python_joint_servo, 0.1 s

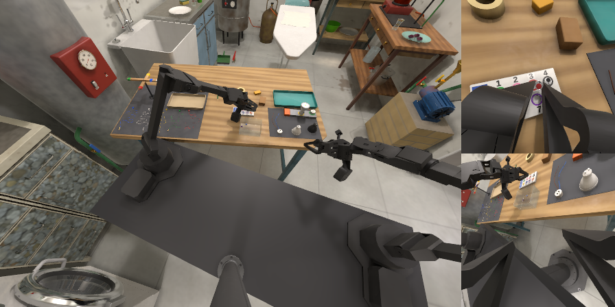R joints 46 -12 133 53 19 149, 301 -147 181, 31 69 -65, 60 -67 -43, 66. L joints 33 33 92 -34 25 -129, 563 196 41, 58 -10 -81, -17 -99 0, 10. Camera -144 25 691, 48 19 -85, 37 -93 0
right.servo_j([0.797, -0.209, 2.315, 0.932, 0.333, 2.609])
right.gripper.move(0.066)
left.servo_j([0.583, 0.582, 1.601, -0.592, 0.436, -2.256])
left.gripper.move(0.010)

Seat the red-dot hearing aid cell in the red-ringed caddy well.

left.servo_j([0.576, 0.594, 1.607, -0.603, 0.413, -2.254])
left.gripper.move(0.007)
